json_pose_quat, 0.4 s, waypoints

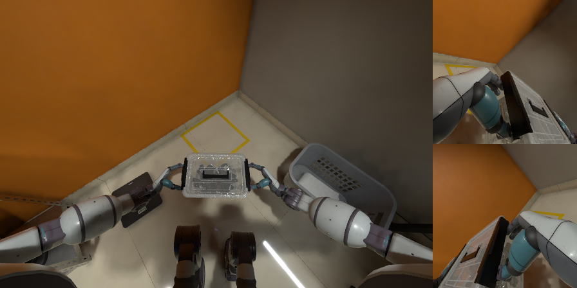R 461 -160 410, 2 98 -22, 100 -3 -8, 91, tips 16 1 153, 27 115 154, 6 109 155. L 457 165 410, 1 -98 -22, -100 -3 8, 93, tips 11 -1 152, 28 -117 154, 6 -110 154. Base. Head 0 62. Camera 249 0 1185, 47 0 -88, 0 -100 0
{"right": {"position": [0.461, -0.160, 0.410], "rotation": [0.457, -0.577, -0.524, -0.429], "gripper": 0.091, "thumb": [0.016, 0.001, 0.153], "index": [0.027, 0.115, 0.154], "middle": [0.006, 0.109, 0.155]}, "left": {"position": [0.457, 0.165, 0.410], "rotation": [0.458, 0.576, -0.527, 0.426], "gripper": 0.093, "thumb": [0.011, -0.001, 0.152], "index": [0.028, -0.117, 0.154], "middle": [0.006, -0.110, 0.154]}, "base": [0.000, 0.000, 0.000], "head": [0.001, 1.083]}

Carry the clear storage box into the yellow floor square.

{"right": {"position": [0.461, -0.153, 0.413], "rotation": [0.455, -0.575, -0.525, -0.433], "gripper": 0.076, "thumb": [0.021, 0.007, 0.154], "index": [0.029, 0.110, 0.155], "middle": [0.006, 0.110, 0.155]}, "left": {"position": [0.457, 0.157, 0.414], "rotation": [0.460, 0.574, -0.525, 0.429], "gripper": 0.078, "thumb": [0.021, -0.007, 0.154], "index": [0.030, -0.112, 0.155]}, "base": [0.126, -0.029, 0.054]}
